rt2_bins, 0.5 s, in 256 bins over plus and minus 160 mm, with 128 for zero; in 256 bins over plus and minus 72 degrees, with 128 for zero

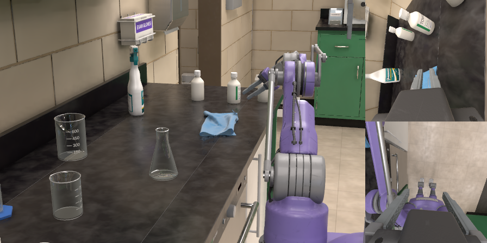R 348 39 369, 0 0 -100, 0 -100 0, 80. L 743 439 85, 34 74 -58, 15 -65 -74, 15. Camera -1242 85 578, 91 28 -29, 29 -96 -2

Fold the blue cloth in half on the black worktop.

0 128 128 128 128 128 128 0 124 156 116 90 101 155 229
